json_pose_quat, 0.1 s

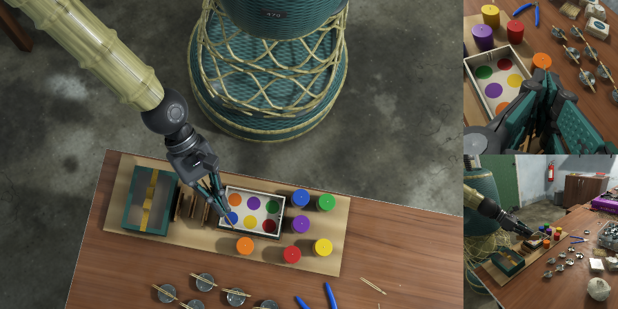R 652 -49 106, 57 52 -64, 68 -73 0, 1. Camera 823 3 1236, -24 -4 -97, -16 99 0
{"arm": {"position": [0.652, -0.049, 0.106], "rotation": [0.155, -0.842, -0.330, -0.397], "gripper": 0.001}}

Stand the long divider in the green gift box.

{"arm": {"position": [0.651, -0.037, 0.106], "rotation": [0.190, -0.812, -0.401, -0.378], "gripper": 0.000}}
